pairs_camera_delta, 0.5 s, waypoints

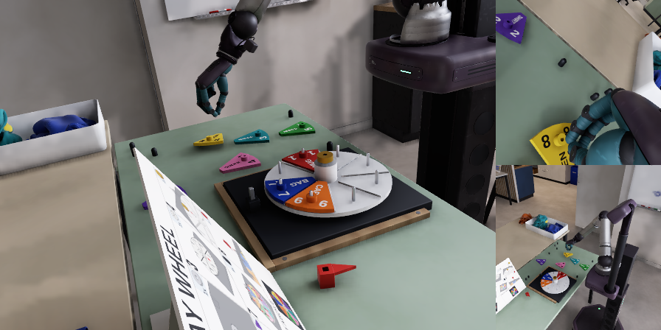R -85 -145 1093, 12 89 45, -91 28 -31, 0, tips 15 45 121, 23 54 123, 5 53 123, -10 42 56, -22 41 51. Base. Camera 448, -12 -89 -45

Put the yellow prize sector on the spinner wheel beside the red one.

position x=+17 y=+10 z=-33 rotation rx=+1.4 ry=+9.8 rz=+4.9 thumb thumb_x=+0 thumb_y=-1 thumb_z=+3 index index_x=+1 index_y=-4 index_z=+2 middle middle_x=+1 middle_y=-3 middle_z=+3 ring ring_x=+0 ring_y=-2 ring_z=+10 little little_x=+1 little_y=-2 little_z=+9 | base forward=+1 left=+0 turn_left=+0.0
